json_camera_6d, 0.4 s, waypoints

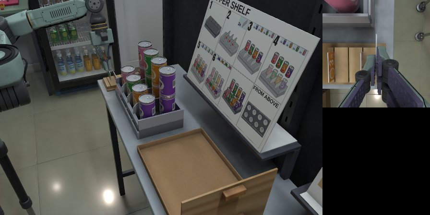R -221 -167 1179, 14 93 34, -93 24 -28, 1. Base. Camera 655, -1 -81 -59
{"arm": {"position": [-0.221, -0.167, 1.179], "rotation": [0.346, 0.274, -0.897, -0.928, 0.242, -0.284], "gripper": 0.001}, "base": [0.000, 0.000, 0.000]}

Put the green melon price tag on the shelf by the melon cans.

{"arm": {"position": [-0.167, -0.112, 1.059], "rotation": [0.327, 0.273, -0.905, -0.924, 0.295, -0.245], "gripper": 0.000}, "base": [0.000, 0.000, 0.000]}
